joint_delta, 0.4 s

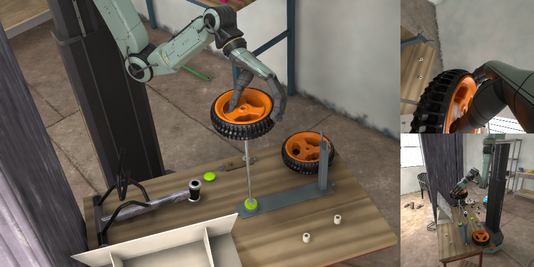R joints -32 11 120 -25 -84 -30, 597 190 1106, 41 -49 -77, 76 64 0, 105, tips 20 -5 149, 27 121 150, 6 116 150, -16 114 145. Torso joints 776. Base. Camera 1481 -362 1959, -69 30 -66, 49 86 -12

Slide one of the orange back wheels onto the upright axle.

R500487485499524511485t500525502i499486503m500490500r500500500
